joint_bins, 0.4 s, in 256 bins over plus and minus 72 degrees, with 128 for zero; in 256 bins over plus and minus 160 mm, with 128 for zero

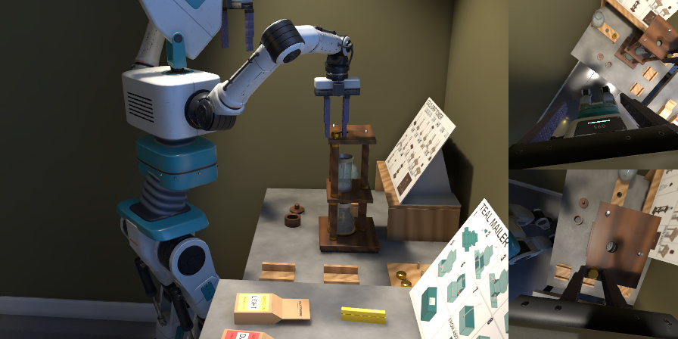R joints -10 133 13 106 131 -79 149, 389 -373 1112, 0 0 -100, 79 -62 0, 39. L joints 156 5 -104 67 -26 110 -115, 303 4 1351, 0 0 -100, 0 -100 0, 128. Torso joints 382. Base. Camera -721 -1444 1555, 56 75 -34, 79 -61 -3

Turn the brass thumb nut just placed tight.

121 115 144 128 117 117 48 77 128 128 128 128 128 128 128 255 128 128 128 128
